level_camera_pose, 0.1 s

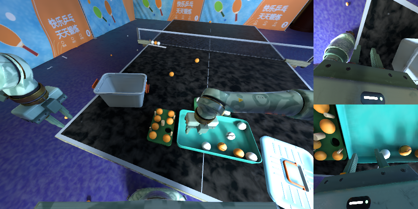R 172 452 217, 0 100 1, 100 0 -2, 51. L -348 340 208, 0 100 0, 22 0 97, 30. Base. Head 0 50. Camera 1299, 0 77 64, 100 0 0
R543613304500600501600500498051 L413585302500600500522500597030 B500500500 E500500

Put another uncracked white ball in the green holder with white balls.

R554615296500600501600500491051
